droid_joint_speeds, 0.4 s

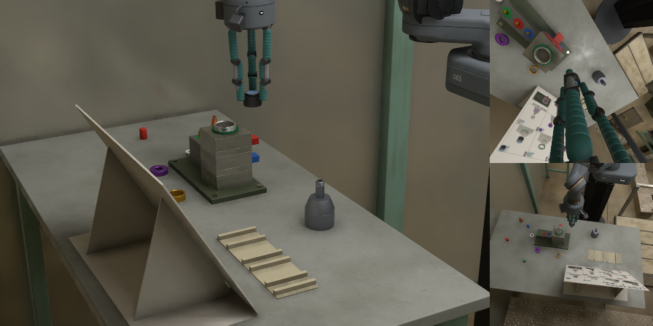R joints 45 -30 28 97 -17 65 57, 533 -201 233, -1 1 -100, -100 -1 1, 36. Torso joints 869. Camera 1237 1213 719, -40 -83 -38, -90 44 -2

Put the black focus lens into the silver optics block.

[0.01, 0.33, 0.41, -0.44, -0.01, 0.02, 0.32, 0.99, 0.000]
